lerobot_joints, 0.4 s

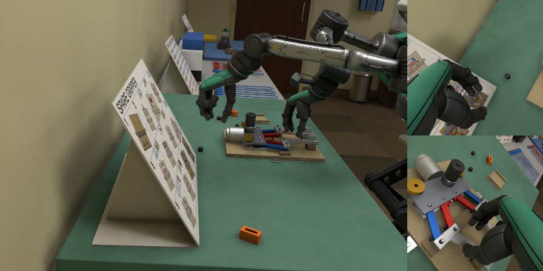R joints 122 0 -106 89 91 -107 151, 469 32 70, 3 0 -100, 39 -92 1, 31, tips 15 23 125, 23 70 126, 6 70 125, -10 41 66, -21 39 59. L joints 117 33 -102 65 103 -55 1, 700 145 135, 0 -1 -100, -86 51 0, 25, tips 15 -27 124, 24 -67 125, 6 -67 125, -10 -40 66, -21 -39 60. Torso joints 179. Base. Camera 745 1142 446, -1 -94 -35, -100 -1 5
{"right_j1.pos": 121.5, "right_j2.pos": 0.0, "right_j3.pos": -106.3, "right_j4.pos": 89.5, "right_j5.pos": 91.4, "right_j6.pos": -107.2, "right_j7.pos": 151.3, "right_grip.pos": 32, "right_thumb_x.pos": 15.0, "right_thumb_y.pos": 23.4, "right_thumb_z.pos": 124.8, "right_index_x.pos": 23.3, "right_index_y.pos": 69.7, "right_index_z.pos": 125.8, "right_middle_x.pos": 5.7, "right_middle_y.pos": 69.5, "right_middle_z.pos": 125.3, "right_ring_x.pos": -9.7, "right_ring_y.pos": 40.5, "right_ring_z.pos": 65.7, "right_little_x.pos": -21.4, "right_little_y.pos": 39.1, "right_little_z.pos": 59.2, "left_j1.pos": 117.1, "left_j2.pos": 33.0, "left_j3.pos": -102.2, "left_j4.pos": 65.1, "left_j5.pos": 103.0, "left_j6.pos": -54.9, "left_j7.pos": 0.6, "left_grip.pos": 26, "left_thumb_x.pos": 15.2, "left_thumb_y.pos": -26.6, "left_thumb_z.pos": 124.4, "left_index_x.pos": 23.8, "left_index_y.pos": -67.1, "left_index_z.pos": 125.1, "left_middle_x.pos": 6.2, "left_middle_y.pos": -66.7, "left_middle_z.pos": 124.9, "left_ring_x.pos": -9.8, "left_ring_y.pos": -40.4, "left_ring_z.pos": 66.1, "left_little_x.pos": -21.5, "left_little_y.pos": -38.8, "left_little_z.pos": 59.7, "t1.pos": 179.1, "forward.pos": 0.0, "left.pos": 0.0, "turn_left.pos": 0.0}

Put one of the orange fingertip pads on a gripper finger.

{"right_j1.pos": 127.8, "right_j2.pos": 22.0, "right_j3.pos": -110.8, "right_j4.pos": 108.6, "right_j5.pos": 77.0, "right_j6.pos": -92.8, "right_j7.pos": 123.2, "right_grip.pos": 33, "right_thumb_x.pos": 15.1, "right_thumb_y.pos": 22.9, "right_thumb_z.pos": 124.8, "right_index_x.pos": 23.2, "right_index_y.pos": 70.4, "right_index_z.pos": 125.8, "right_middle_x.pos": 6.7, "right_middle_y.pos": 69.5, "right_middle_z.pos": 125.3, "right_ring_x.pos": -9.7, "right_ring_y.pos": 40.6, "right_ring_z.pos": 65.8, "right_little_x.pos": -21.1, "right_little_y.pos": 39.2, "right_little_z.pos": 58.9, "left_j1.pos": 117.4, "left_j2.pos": 33.1, "left_j3.pos": -102.2, "left_j4.pos": 65.3, "left_j5.pos": 103.0, "left_j6.pos": -55.0, "left_j7.pos": 0.7, "left_grip.pos": 26, "left_thumb_x.pos": 15.1, "left_thumb_y.pos": -26.8, "left_thumb_z.pos": 124.4, "left_index_x.pos": 23.8, "left_index_y.pos": -67.1, "left_index_z.pos": 125.1, "left_middle_x.pos": 6.2, "left_middle_y.pos": -66.7, "left_middle_z.pos": 124.8, "left_ring_x.pos": -9.9, "left_ring_y.pos": -40.3, "left_ring_z.pos": 65.9, "left_little_x.pos": -21.3, "left_little_y.pos": -38.8, "left_little_z.pos": 59.6, "t1.pos": 177.7, "forward.pos": -0.2, "left.pos": 0.1, "turn_left.pos": 0.0}
